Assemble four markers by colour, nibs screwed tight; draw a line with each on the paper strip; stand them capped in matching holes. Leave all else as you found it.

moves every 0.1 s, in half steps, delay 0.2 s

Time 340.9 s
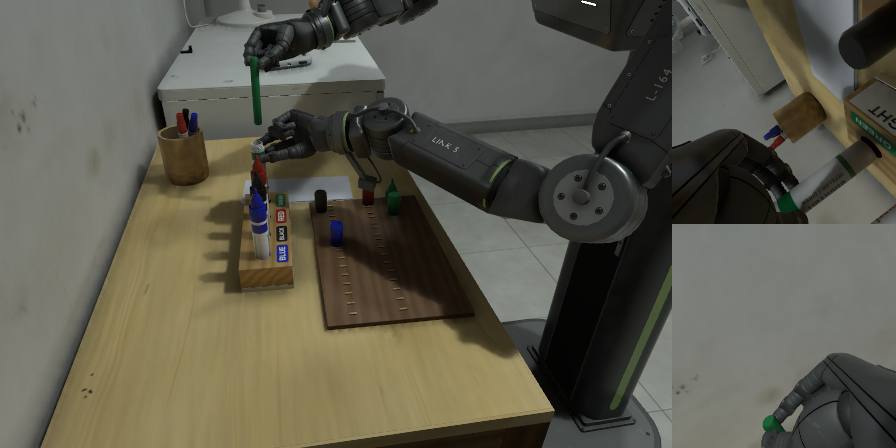C532 R468551444466534413407498536002t513528605i514549605m505538553r491536547l482535543e539542541 L470582429409519463537497407016t513475605i520446605m505447605r492464547l482466543e570570371

L501500498
L501504498
L501508498501500503500
L503510499
L503512499
L504512497t501491498i499505499m500504499r500499499l500499500
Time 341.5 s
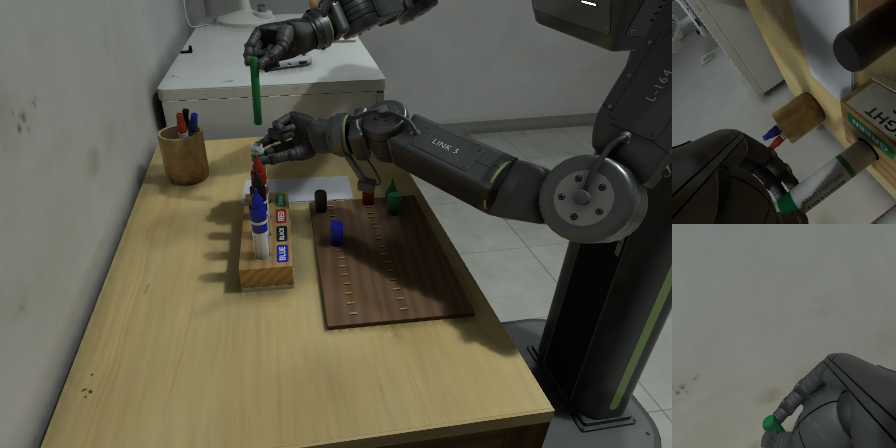C532 R468551444466534413407498536002t513528605i514549606m506538553r491536547l482535543e539542541 L470583429409518463537497407016t513475605i520446605m505447605r492464547l482466543e571571371

L504514497
L503514499
L503514499
L503512499
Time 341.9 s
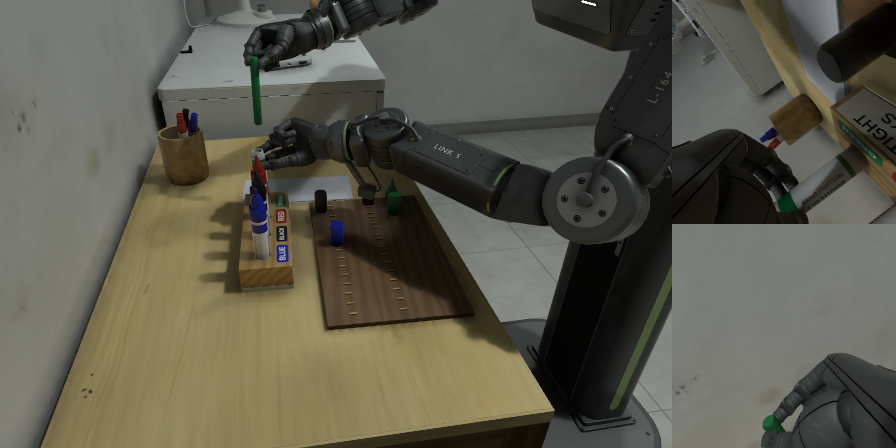C532 R468551444466534413407498536002t513528605i514549605m506538553r491536547l482535543e539542541 L470586429409518463537497407016t513475605i520446606m505446606r492464547l482465543e572571372

L501512498
L501512498
L503514499
L503514499
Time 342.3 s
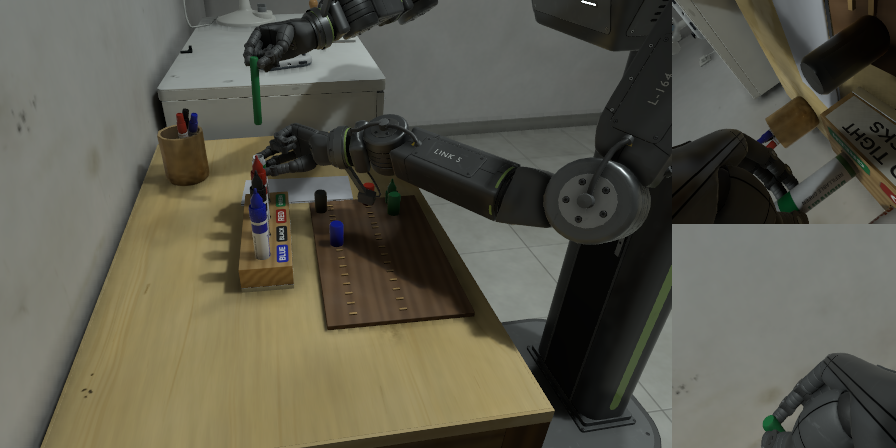C532 R468551444466534413407498536002t513528605i514549605m506538553r491536547l482535543e539542541 L470588429409518463537497407016t513475605i520446606m505446606r492464547l482465543e573572373

L503514499
L501510498
hold
hold
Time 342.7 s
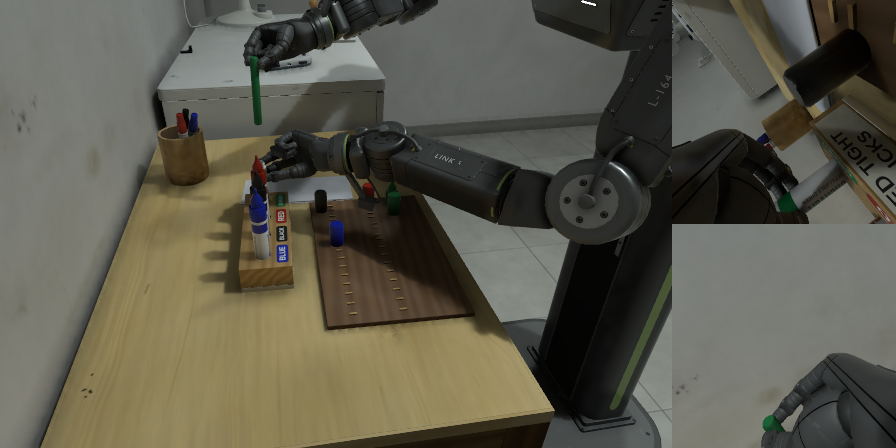C532 R468551444466534413407498536002t513528605i514549606m505538553r491536547l482535543e538542541 L470591429409518463537497407016t513475605i520446606m505446606r492464547l482465543e574573374

hold
Lt500496499i500502499m500502499
Lt500499500i501500500m500501500
Lt500501500i500499500m500499500
Lt500501500i500498500m500498500
Lt500502500i499497500m500497500
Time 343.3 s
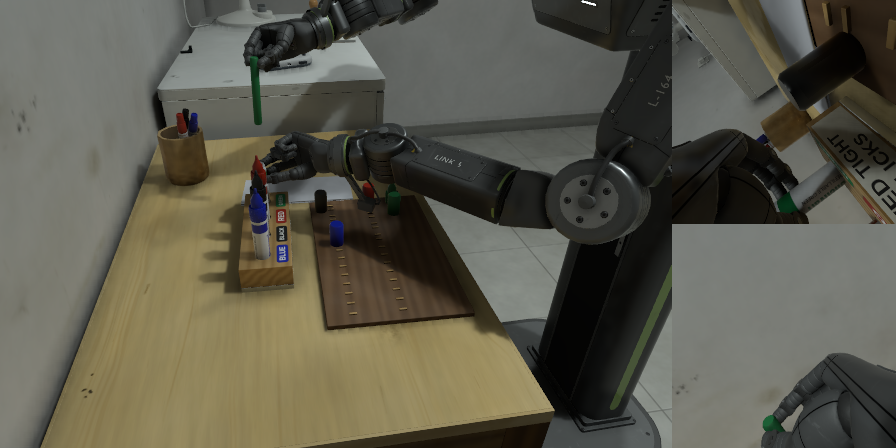C532 R468551444466534413407498536002t513528605i514549605m505538553r491536547l482535543e538542541 L470591429409518463537497407018t513476605i520446606m505446606r492464547l482465543e574573375

Lt500503500i500497500m500497500
Lt500505500i500495500m500494500r500501503l500501503
hold
Lm500497500r500502506l501502505
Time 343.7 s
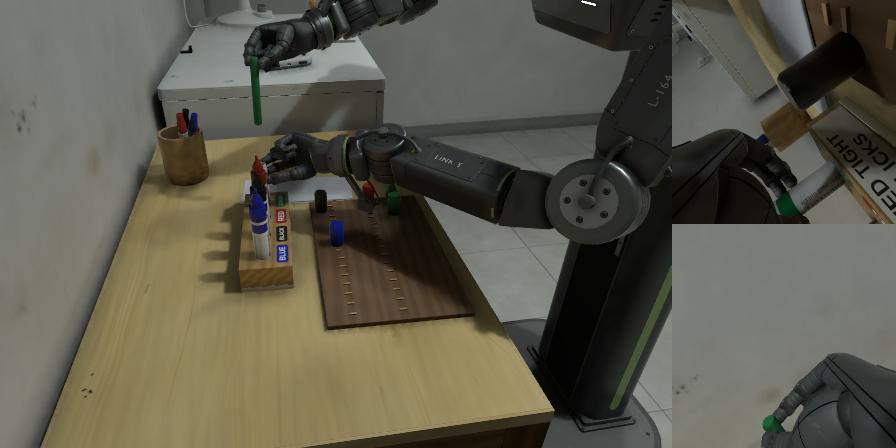C532 R468551444466534413407498536002t513528605i514549605m505538553r491536547l482535543e538542541 L470591429409518463537497407024t513479605i520442606m506443606r492464547l482465543e574573375

Lr500500503l500500503
Lr500499503l500500501
Lr500500502l500500501
R504502488 L508496502501500498500
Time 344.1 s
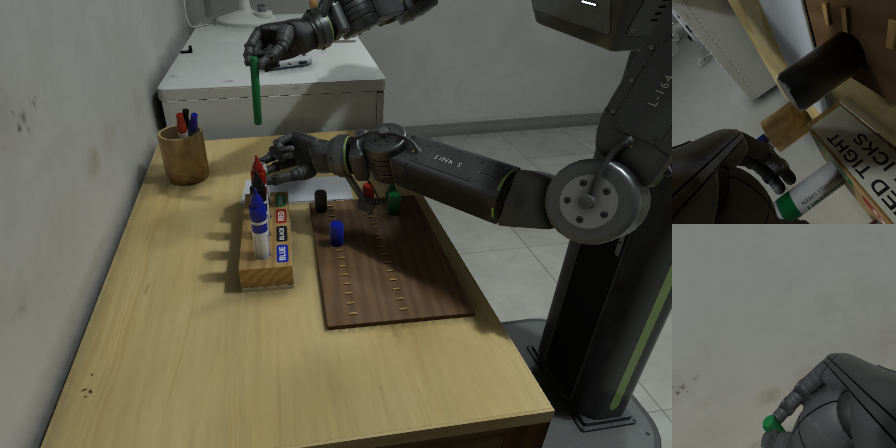C532 R468551444466534413407498536002t513528605i514549606m505538553r491536547l482535543e538542541 L470591429409518463537497407031t513482605i520439606m506439606r492465552l481466548e574573375

R506508471 L518492505r500502502l501501502
R510520449 L533486510509502491500r500501501
R513532430 L550480512520504479500r500501501
R513536426e487544437 L571478516535506462500l500500501
R510530440e491534448 L591480520550506442500
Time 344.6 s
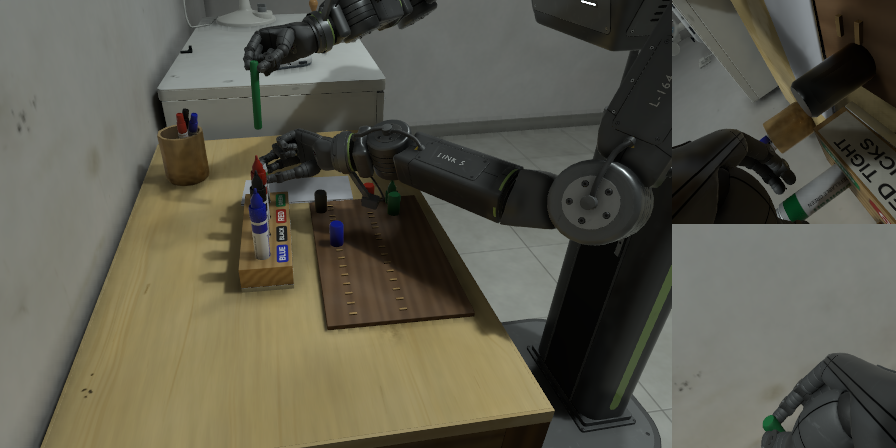C532 R469552441466534412407498536002t513528605i514549606m505538553r491536547l482535543e538544538 L472590430409520464537498407031t513482605i520439606m506439606r492466555l482467549e575573374

R508522462e495520466 L610486523557504428500
L628492527558502417500
L638500528555496411500
R503500499 L641508527547488407500
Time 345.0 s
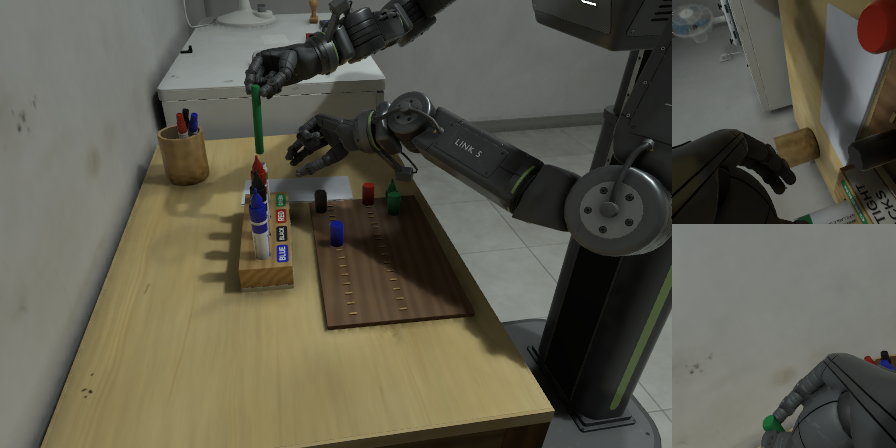C532 R470558430466535413407498536002t513528605i514549605m505538553r491536547l482535543e536551529 L486588433419553475535511407031t513482605i520439606m506439606r492467555l482467550e576571365

L629516524538480407500
L611522521529476409500
L581524517520474421500
L553520511511478438500e489504521
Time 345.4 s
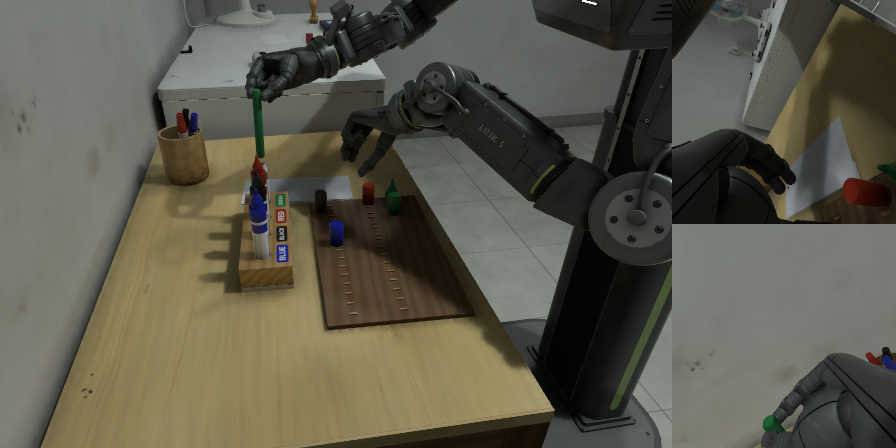C532 R470558429466534413407498536002t513528605i514549605m505538553r491536547l482535543e536551528 L510591438457590493548516414031t513482605i520439606m506439606r492467555l482467550e581571362

L529514506506484458500e480498508
hold
hold
hold
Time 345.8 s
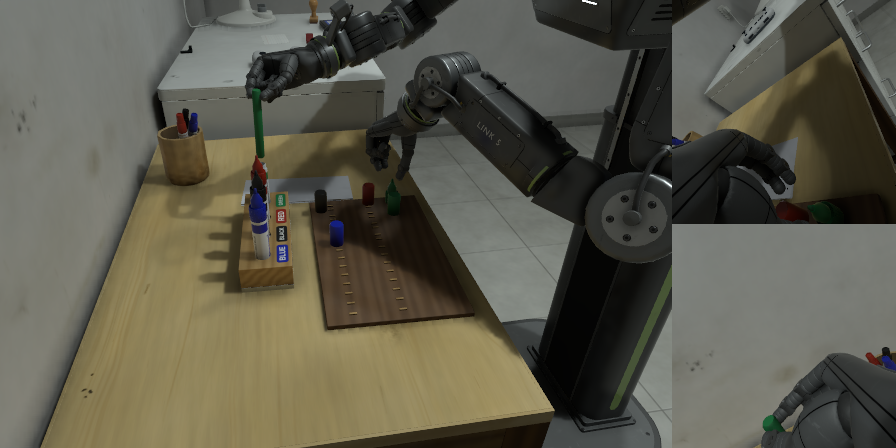C532 R470558429466534413407498536002t513528605i514549605m505538553r491536547l482535543e536551528 L521594441493600499562504422031t513482605i520439606m506439606r492467555l482467550e581573366

L502500501
hold
hold
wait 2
L502500501
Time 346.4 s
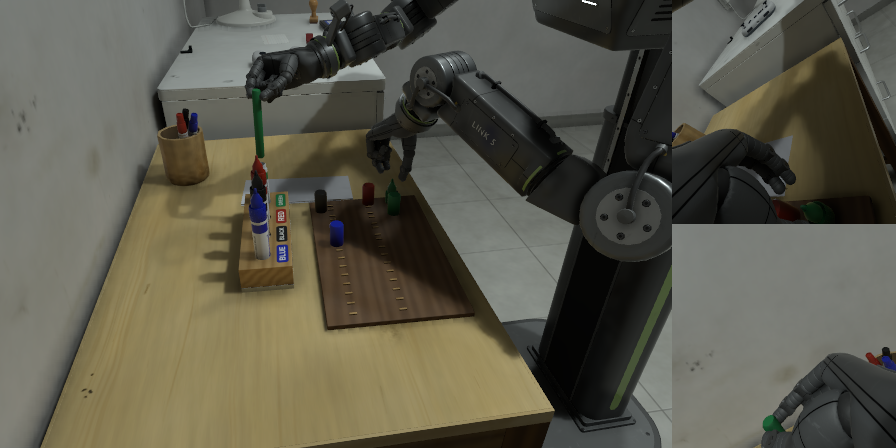C532 R470558429466535413407498536002t513528605i514549605m506538553r491536547l482535543e536551528 L522595441500600500564500423031t513482605i520439606m506439606r492467555l482467550e580573366

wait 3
L501512498
L503526499
L503544499501500498500
L503552499
L503548499
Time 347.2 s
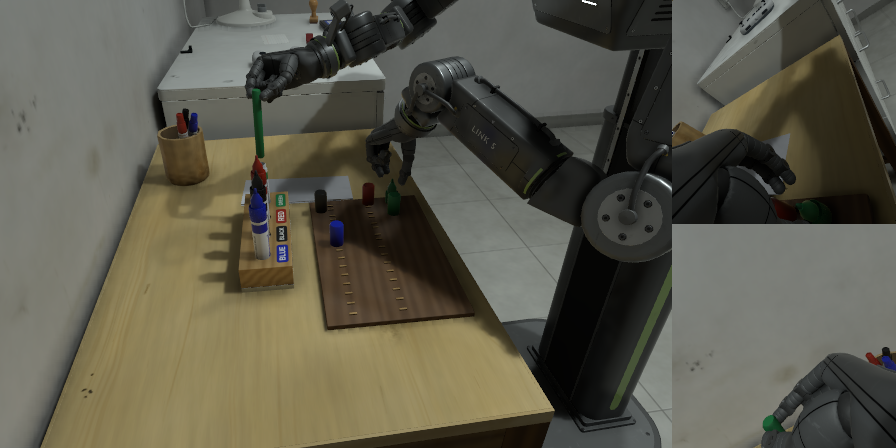C532 R470558429466535413407498536002t513528605i514549605m505538553r491536547l482535543e536551528 L522598441500600500564500423031t513482605i520439606m506439606r492467555l482467550e581573366

L503536499
L501520498
hold
hold
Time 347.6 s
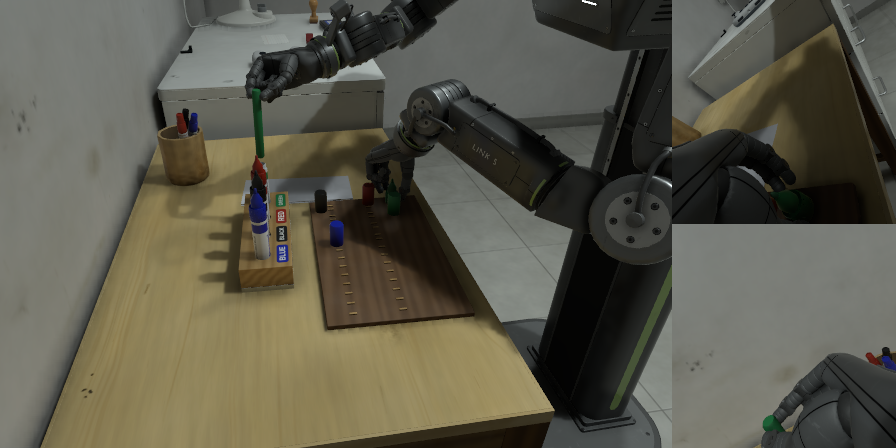C532 R470558429466535413407498536002t513528605i514549605m506538553r491536547l482535543e536551528 L522605441501600500564500423031t513482605i520439606m506439606r492467555l482467550e583573366

hold
L502500501t500495500i500503500m500504500
Lt500493500i500506500m500506500
Lm500507500
Lt500494499i500506499m500507499
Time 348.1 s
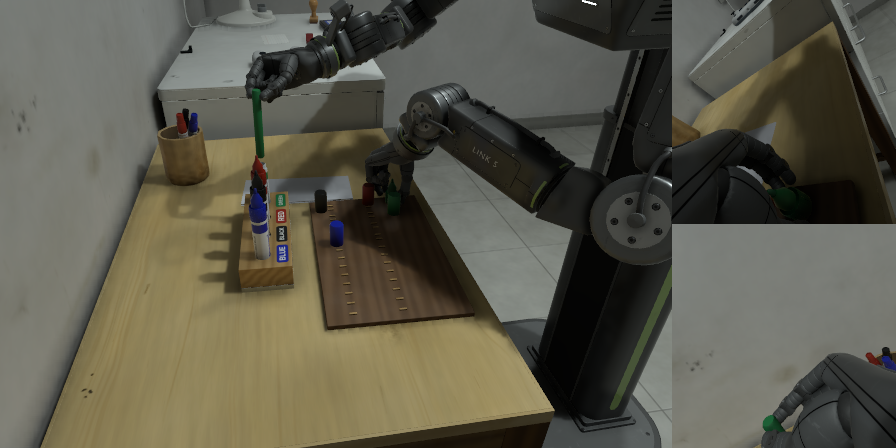C532 R470558429466535413407498536002t513528605i514549605m505538553r491536547l482535543e536551528 L522606441500600500564500423029t513481605i520440606m506440606r492467555l482467550e583573366

Lt500494499i500506499m500507499
Lt500499499i500503500m500501499
Lt500494499i500501500m500503499
Lt501489497i499502499m499504498r500499498l500500498
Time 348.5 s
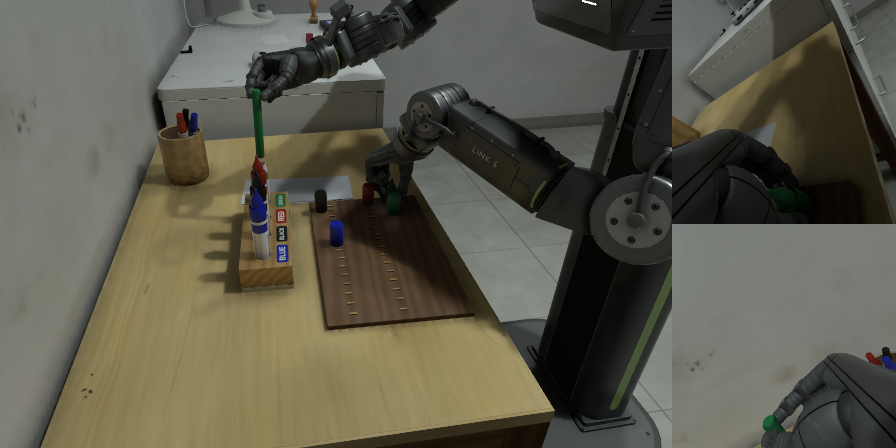C532 R470558429466535413407498536002t513528605i514549605m505538553r491536547l482535543e536551528 L522606441500600500564500423017t513476605i520446605m506447606r492467555l482467550e583573366

L503496499t501485495i499504498m499506497r500500497
L501488498t501487496i499506498l501500498
L499476497i499507498m500507497r500500498l501499498
L488452489t501491497m500506498r500500498
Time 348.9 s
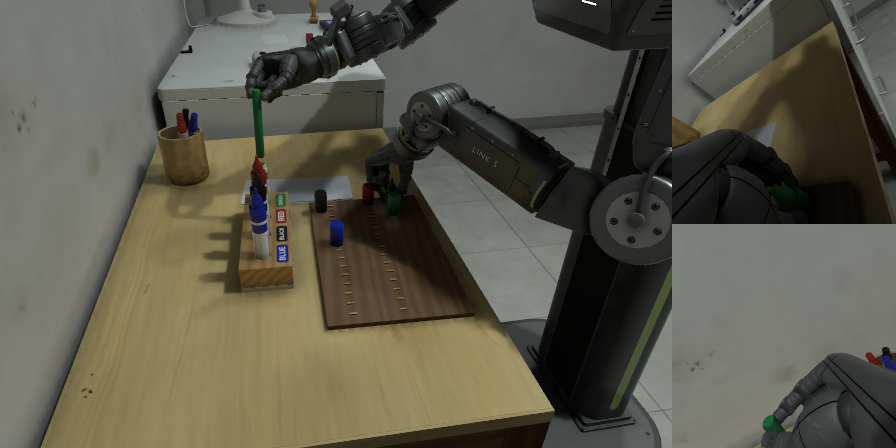C532 R470558429466535413407498536002t513528605i514549605m505538553r491536547l482535543e536551528 L522606441500600500564500423015t513474604i520445605m505447605r492466554l482467549e583573366

L472430479t500493498i499506499m500505499r500500498l500500498e453478478
L449416460500498500500t500492498r500500498l500500498e419450447
L428412443500496500500i499505499m500504499r500500498e393420420
L409418428500492500500t501490497r500500498l500500498e393402414
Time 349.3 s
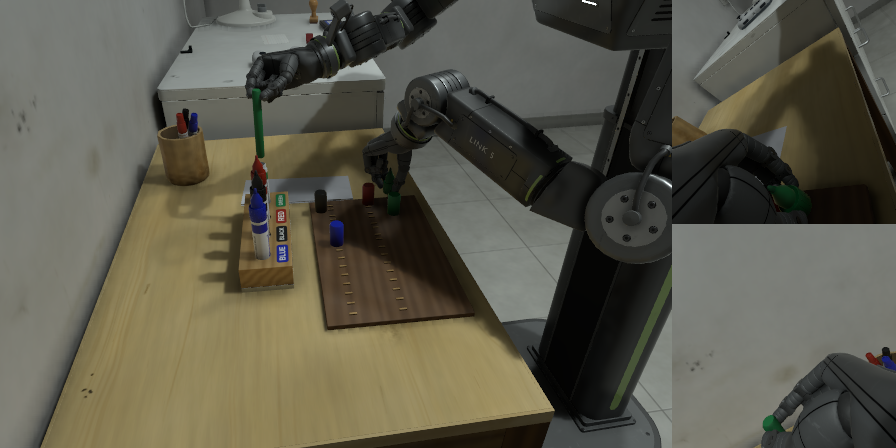C532 R470558429466534413407498536002t513528605i514549605m505538553r491536547l482535543e536551528 L521601440500600500564500423015t513474604i520446605m505447605r492466551l483466547e580572365

L396424418500486500500t501491498r500499498e417410430
L389434414500480500500l500499499e441430454
L389442414500478500500l500499499
L397456420499476502500t501489497m500505498r499499499
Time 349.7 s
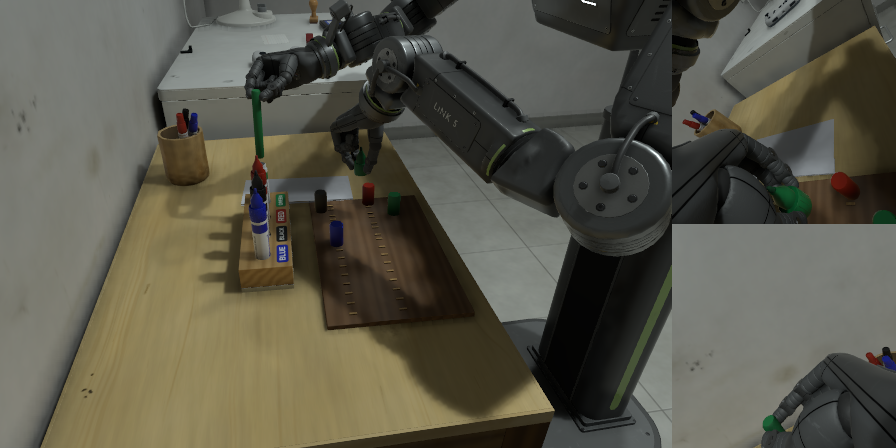C532 R470558429466535413407498536002t513528605i514549605m506538553r491536547l482535543e536551528 L506586429500600500567500426016t512475604i520446605m505447606r492466549l482466544e563558352

L410470429499474502500t501488497i499506498l500499499
L434484448499478502500t501487496m500506497
L457494465499482502500r500499499
L478498482
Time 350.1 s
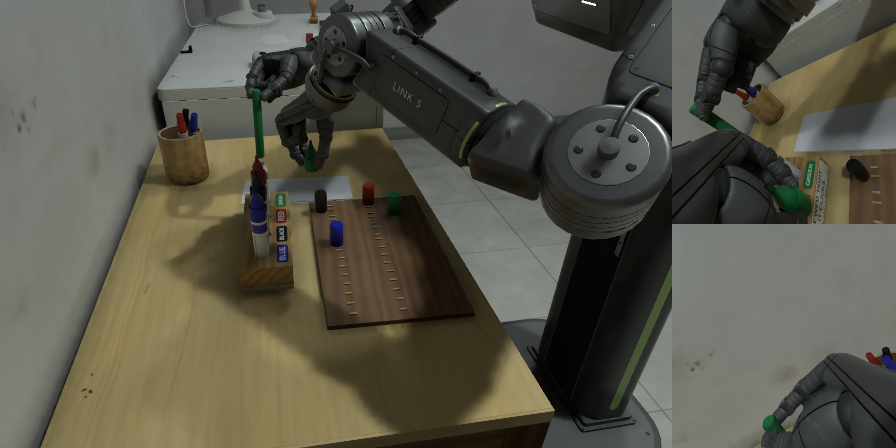C532 R470558429466535413407498536002t513528605i514549605m505538553r491536547l482535543e536551528 L488578415500600500577500436015t512475604i520446605m505447606r491465547l482465543e557550348

Lt501491498i500505499m500504499
hold
hold
hold
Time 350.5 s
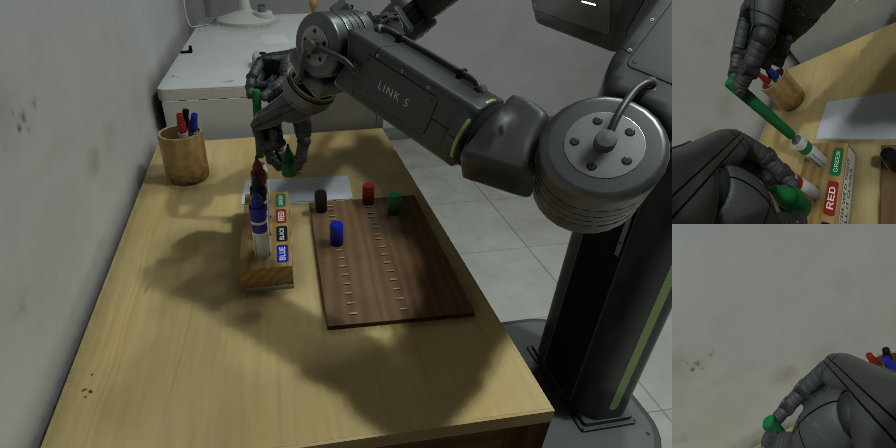C532 R470558429466535413407498536002t513528605i514549606m505538553r491536547l482535543e536551528 L482577410500600500581500442015t512475604i520446605m505448605r492464547l482465543e555549348

R497502501499500497500
R495506502498500495500
R495510502496500494500
R495510502496500494500
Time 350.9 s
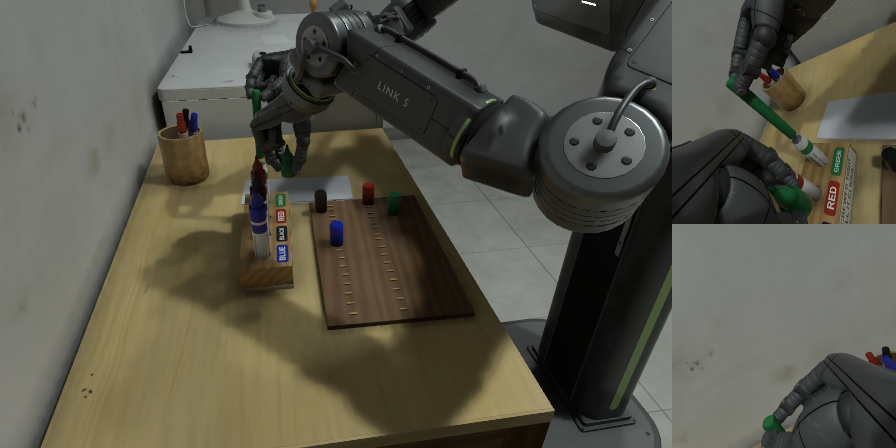C532 R470559429466535412407499536002t513528605i514549605m506538553r491536547l482535543e536551528 L482577410500600499581500442015t512475605i520446606m505447606r492464547l482465543e556549348

hold
R499502502
R500500500
hold
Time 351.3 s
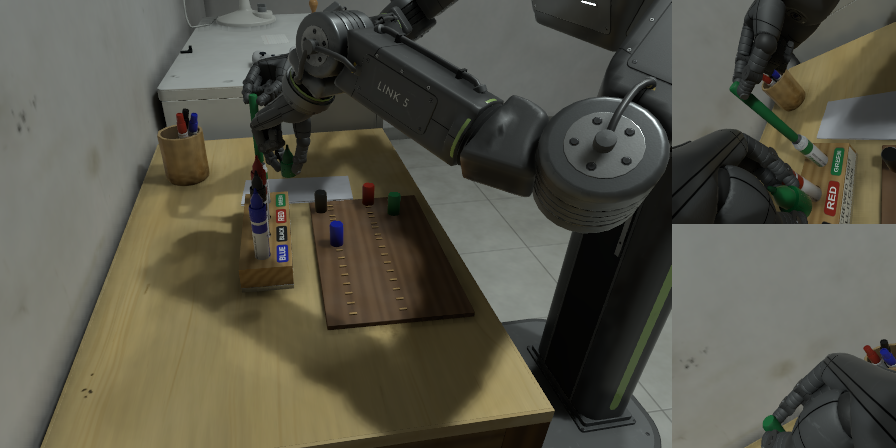C532 R469560430467534412407503536002t513528605i514549605m505538553r491536547l482535543e536551528 L482577410500600499581500442015t512475605i520446606m505447606r492464547l482465543e556549348

hold
hold
hold
hold
R504498502
hold
hold
R502500501
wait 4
R503500499503500499500
R503502499
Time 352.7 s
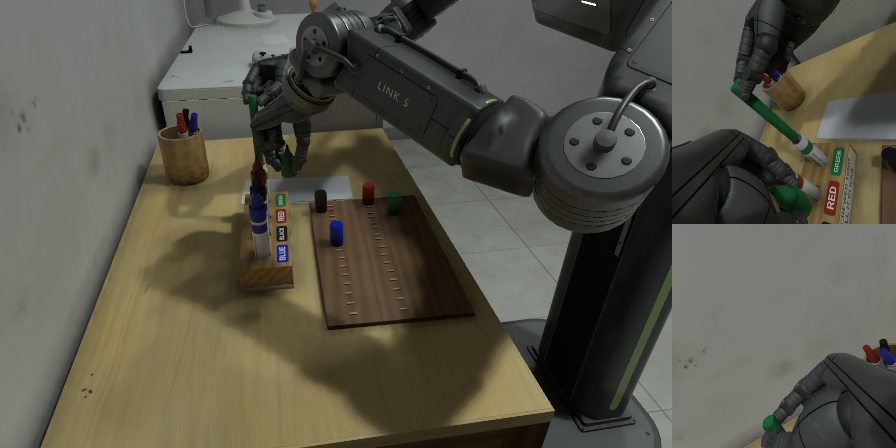C532 R469561430467534412407503536002t513528605i514549605m505538553r491536547l482535543e536551528 L482577410500600499581500442015t512475605i520446606m505447606r492464547l482465543e556549348

R503506499
R503508499
R502510501
R502510501
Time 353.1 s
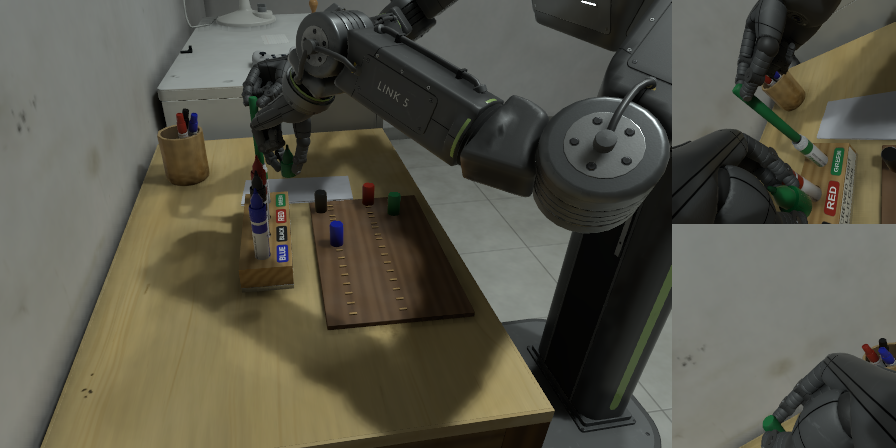C532 R469561430468535412407503536002t513528605i514549605m505538553r491536547l482535543e536551528 L482577410500600499581500442015t512475605i520446606m505447606r492464547l482465543e556549348

R502510501
R503508499
hold
hold
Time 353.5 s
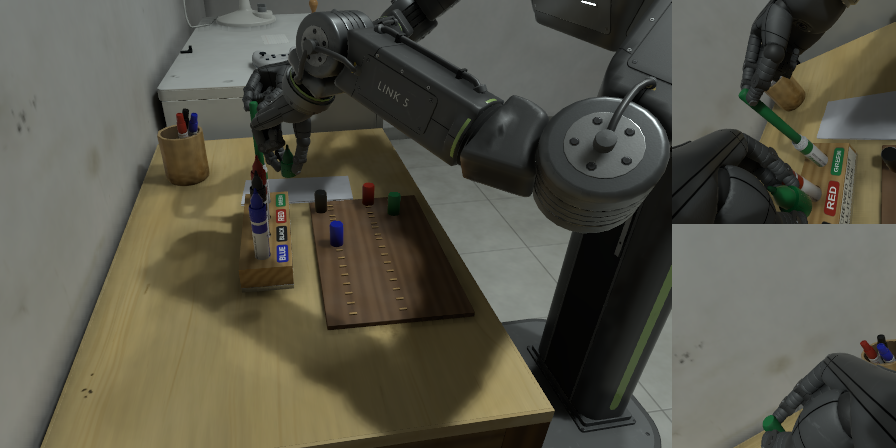C532 R469563430468535412407503536002t513528605i514549605m505538553r491536547l482535543e537552528 L482577410500600499581500442015t512475605i520446606m505447606r492464547l482465543e556549348

Lt502491498i498506498m500504499r500500501
hold
hold
R500506500
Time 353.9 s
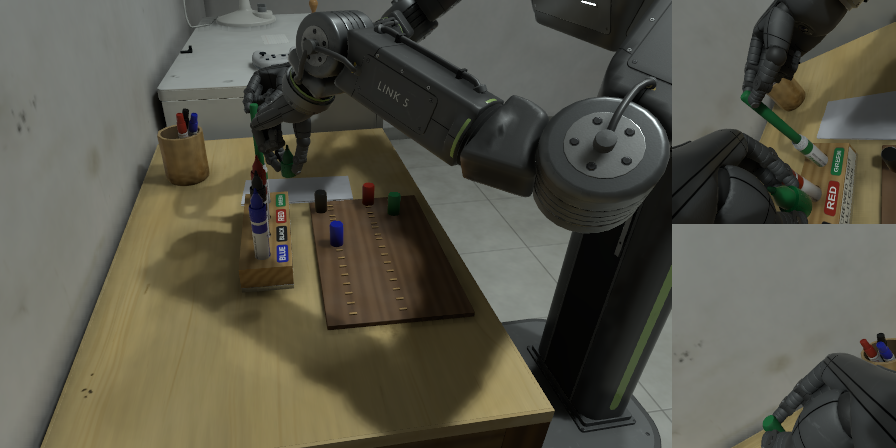C532 R469564430468535412407503536002t513528605i514549605m506538553r491536547l482535543e537552527 L482577410500600499581500442016t513475605i520446605m505447606r492464547l482465543e556549348

R500516500
R502532501e508510493
R502546501e514516491
R502558501e517520489
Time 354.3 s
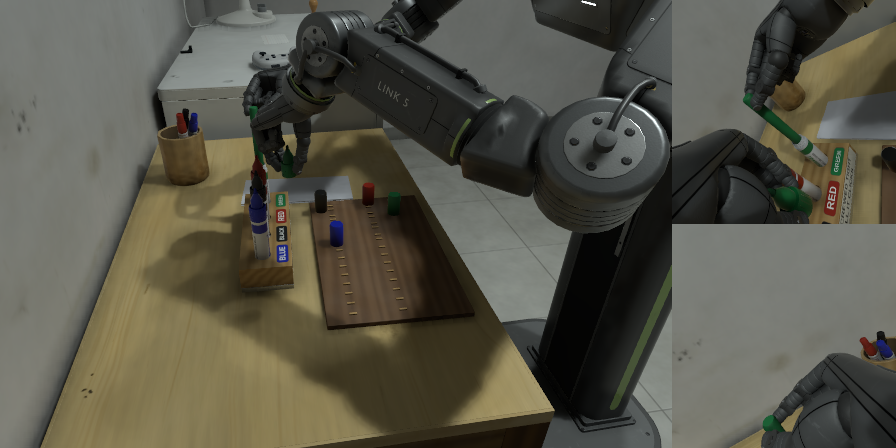C532 R469565430468535412407503536002t513528605i514549605m505538553r491536547l482535543e537553527 L482577410500600499581500442016t513475605i519446605m505448606r492464548l482465543e556549348

R502564501e519526485 Lt500489497r500499499
R502564501e520526483 Lm500504498
R502558501e520524483
R502546501e514520485
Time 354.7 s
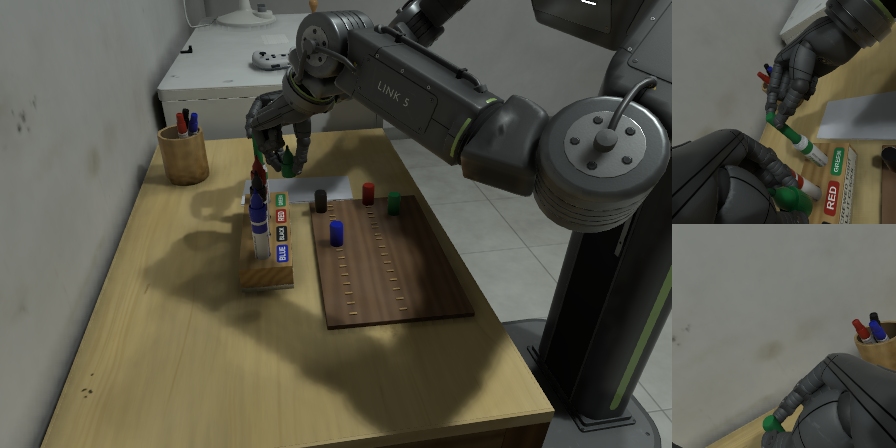C532 R469575430468535412407503535002t513528605i514549605m505538553r491536547l482535543e540556526 L482577410500600499581500442016t513475605i519446605m505448606r492464547l482465543e556549348

R502534501e511514488
R502520501e505508491
Re501504494
R502502501
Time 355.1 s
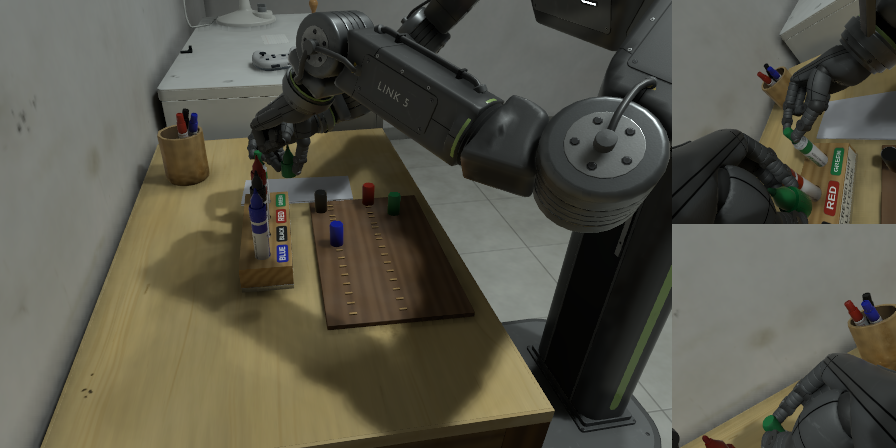C532 R469583430468535412407503535002t513528605i514549605m506538553r491536547l482535543e543560524 L482577410500600499581500442016t513475605i519446605m505448606r492463547l482465543e556549348

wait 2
Rt500505499i500496499
Rt501500500i500499500
Rt500499500i500501500
Rt500498500i500501500
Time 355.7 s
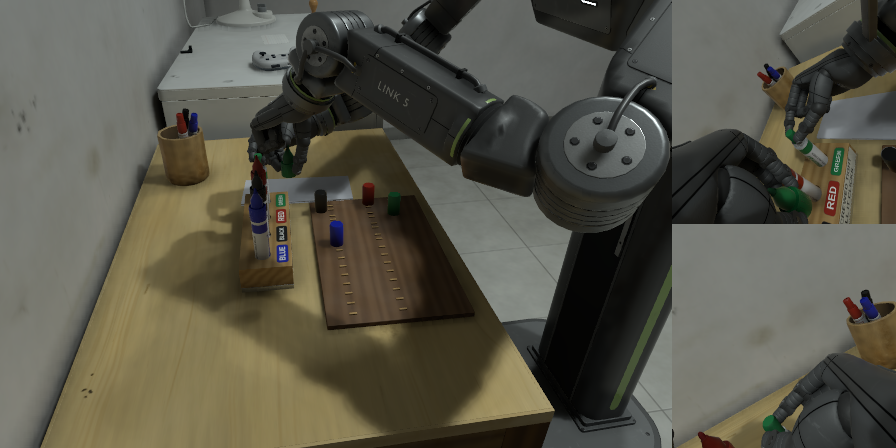C532 R468584430468535412407503536003t513528605i514549606m506538553r491536547l482535543e544560523 L482577410500600499581500442016t513475605i519446605m505448606r492463547l482465543e556549348

Rt500498500i500502500
Rt500498500i500503500
Rt500493500i500508500m500500502r500499503l500499502
Rt500492500i500509500m500499506
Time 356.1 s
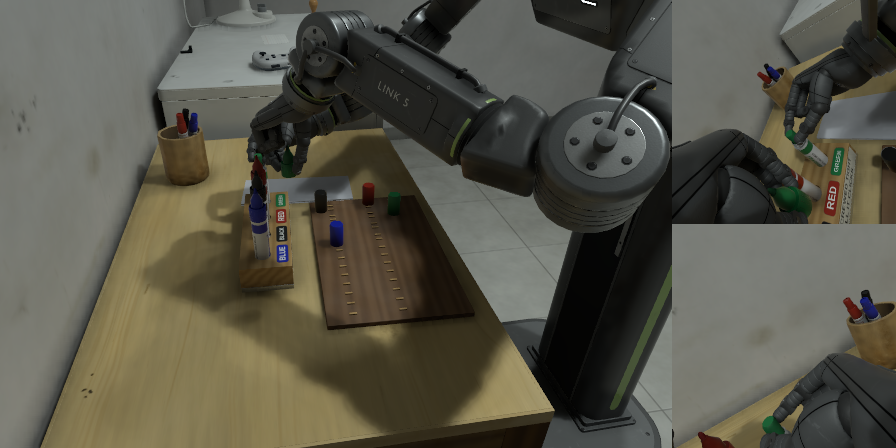C532 R468584430468535412407503536006t513526605i513551606m506538553r491536547l482535543e544560523 L482577410500600499581500442016t513475605i519446605m505448606r492463547l482465543e556549348

Ri499507500m500500504r500499506l501498504
Rm500500505r500500504l500500503
Rm500500504r500500502l500500503
Rr500500502l500500502
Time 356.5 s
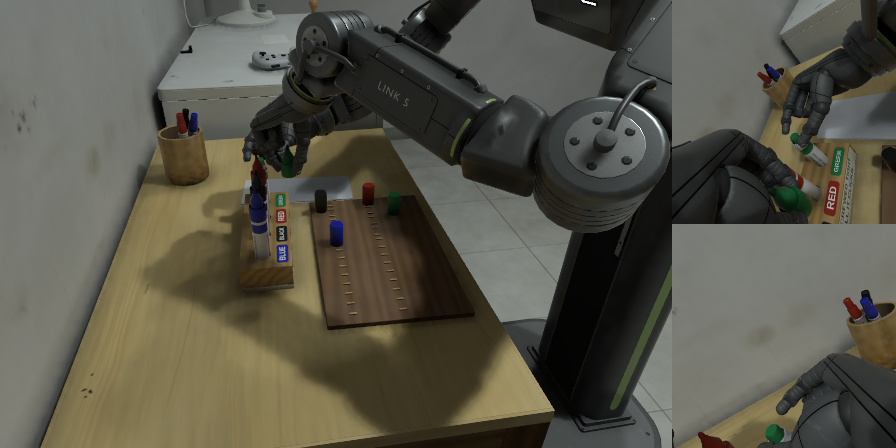C532 R468584430468535412407503536017t513518605i513560606m506537558r491535550l482534545e544560523 L482577410500600499581500442016t513475605i519446605m505448606r492463547l482465543e556549348

hold
Rm500500501r500500502
R502504501l501500501
R503512499499500502500
R501526498r500499501e521522481
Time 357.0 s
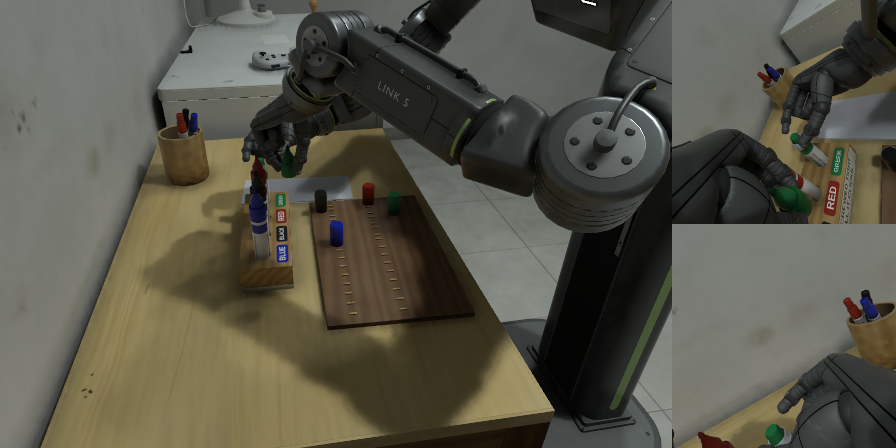C532 R468584430468535412407503536019t513517605i513561606m506537562r491534554l482533549e544560523 L482577410500600499581500442016t513475605i519446605m505448606r492463547l482465543e556549348

R501540498500500504500l500499501e530532473
R501544498e533532470
R501540498500500504500e530528473
R501528498e523520478
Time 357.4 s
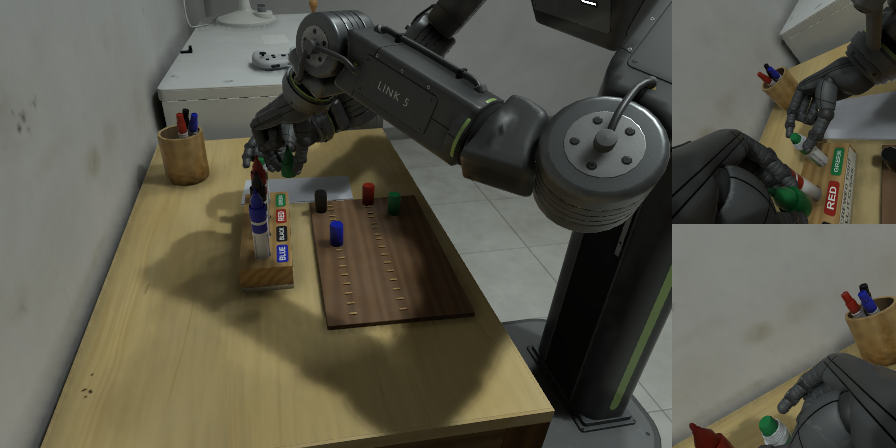C532 R468587430467535412407502535019t513517605i513561606m506537562r491534555l482533550e546563521 L482577410500600499581500442016t513475605i519446605m505448606r492463547l482465543e556549348

R503516499501500503500e512512486
Re505504494
R502500501
hold
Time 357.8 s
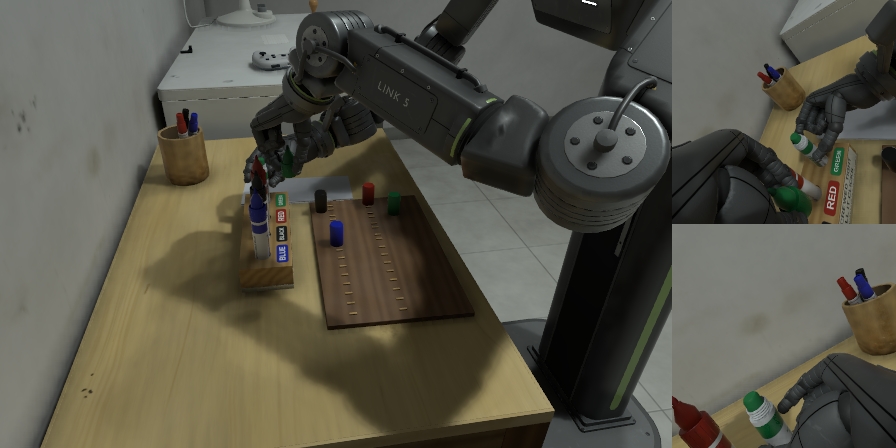C532 R468593429467534412406500535019t513517605i513561606m506537562r491533556l482533550e551567517 L482577410500600499581500442016t513475605i519446605m505448606r492463547l482465543e556549348

hold
R503498499t500506500i500493500
R504498500500498500500
R505498498t499506500i500492500
R505498498t500505500i501492500 Lt499489497m500503499
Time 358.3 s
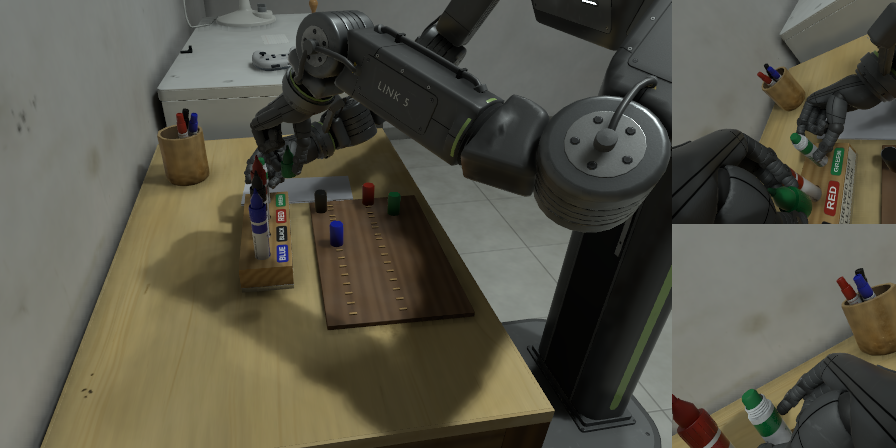C532 R468594429467535412406499535017t513518605i513560606m506537562r491533556l482533550e551567517 L482577410500600499581500442016t513475605i519446605m505448606r492463547l482465543e556549349

Rt500503500i501492500
R504498500497500501500t501505498i501494498
Rt501510497i501490496m500500498r500500498l501501498
Rt502515496i502488495m500500497 Lt502491498i500505499
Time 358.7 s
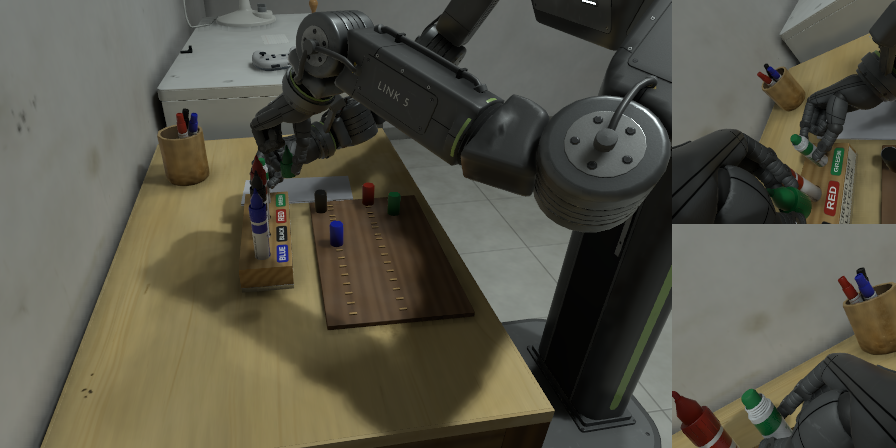C532 R469593429468535412406500534009t513523605i513552607m506537562r491533556l482533550e551567517 L482577410500600499581500442015t511475605i519447605m505447606r492463547l482465543e556549349

R502498501500500500500r500500497l501500498
Rm500500497l500500498
Rt501513496r500500498
Rm500500497r500500498l500500498
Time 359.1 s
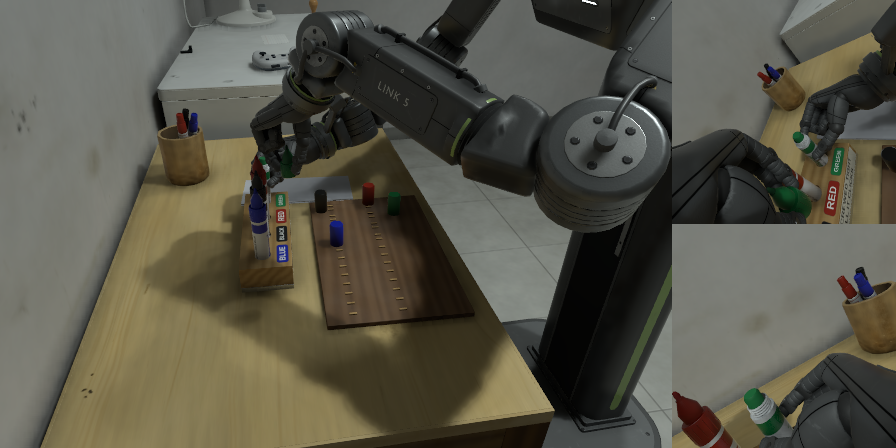C532 R469593429468534412406500534008t513524605i513552606m506537559r492533553l482533548e552567517 L482577410500600499581500442016t511475605i520446605m505447606r492463547l482465543e556549349

Rt501509497i501491497r500500498
Rt501505499i501494498m500500497r500500498l501501498
Rr500501498 Lt503491497i499505498
Rm499500500r500501499l500501499
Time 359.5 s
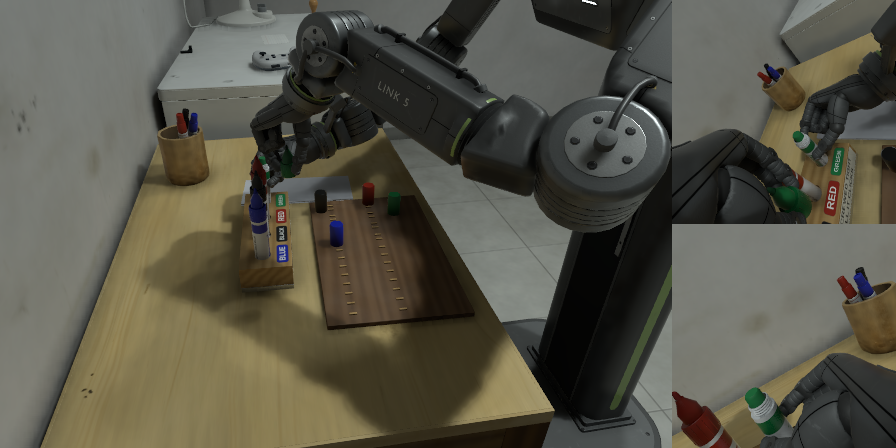C532 R469593429468534412406500534008t513524604i513552606m506537556r492533551l482533546e551567517 L482577410500600499581500442016t511475605i520446606m505447606r492463547l482465543e556549349

Rm500500501r500501500 L503496504500492500500
L504492506502482501500
L500488518500464500500e485492508
L493482530500444500500t500492498e465478516
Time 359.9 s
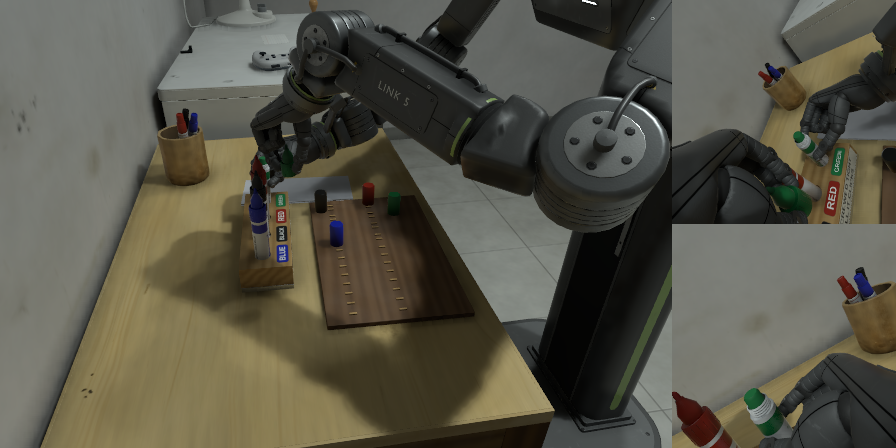C532 R469593429468534412406500534009t513523605i513552605m505537555r492534550l482534545e551567517 L482577410500600499583500444016t513475604i520446605m505447606r492463547l482465543e556549349

L480480548500426500500e440462534
L464482565500418500500t501490498i499507498m500505498e418448559
L452492572499424502500t501488497e408430570
L445504568499440502500i499507498e416430576
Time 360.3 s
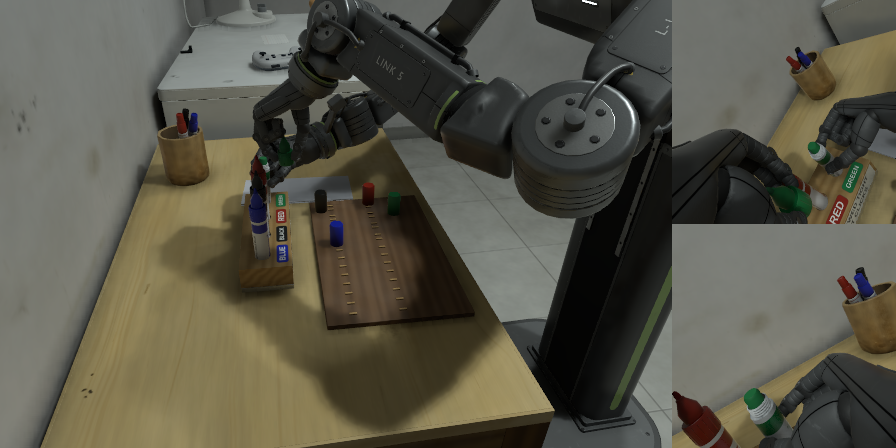C532 R469593429468534412406500534009t513523605i513552606m506537556r492534550l482534545e551567517 L480575416501600500596499474016t512475604i520446605m505447606r492463547l482465543e551547351

L449512551498462504500e438444565
L463516533501480503500m500505498e463464546
L477512518e482482527
Le492492512
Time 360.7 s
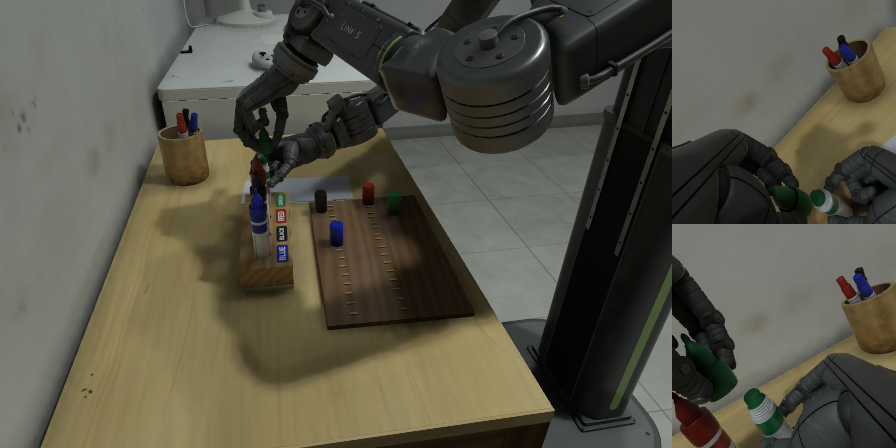C532 R469594429468534412406500534009t513523605i513552606m506537556r492534550l482534545e551567517 L471576427500600499600500506015t512475605i520446605m505447606r492463547l482465543e537536363

hold
hold
Rt502507498i500495498l500500501 L503500499
hold
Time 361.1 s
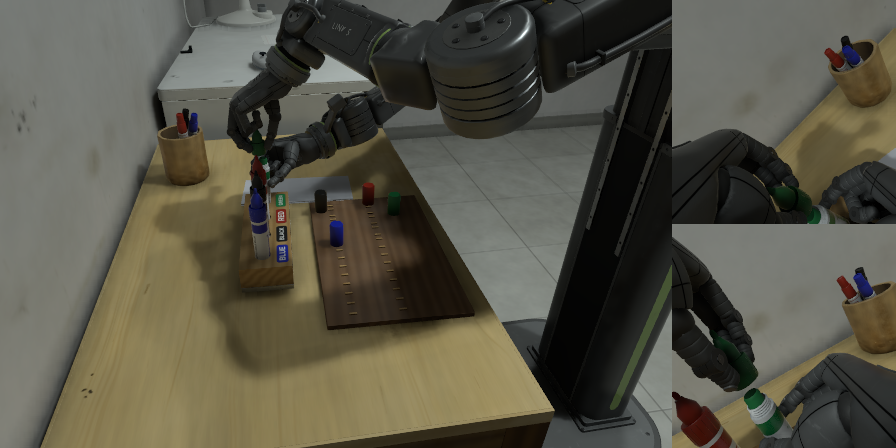C532 R469593429468534412406500534009t513523605i513552606m506537556r492534550l482534545e551567517 L469577428500600500600500508015t512475605i520446605m505447606r492463547l482465543e534534366

hold
hold
L504502500499500502500
L506508501498500504500e498494499
